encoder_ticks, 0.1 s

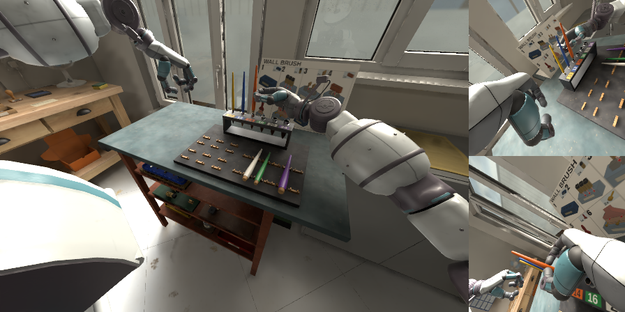R joints 108 3 -72 77 128 -28 38, 695 438 192, -64 77 3, 76 64 -11, 0, tips 24 43 133, 27 70 135, 9 56 80. L joints 97 112 -49 108 111 -62 -10, 522 652 188, -1 -1 -100, -98 17 1, 9, tips 24 -37 133, 27 -78 135, 9 -54 93. Torso joints 270. Camera 240 61 388, 53 55 -64, 72 -69 0
3282,2080,1232,2927,3504,1733,2483,0,24,43,133,27,70,135,9,56,80,3146,3326,1490,3276,3313,1338,1930,9,24,-37,133,27,-78,135,9,-54,93,270

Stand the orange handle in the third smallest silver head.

3278,2079,1234,2924,3503,1731,2478,0,25,45,132,27,68,134,9,55,81,3146,3326,1490,3276,3313,1338,1930,9,24,-37,133,27,-78,135,9,-54,93,270
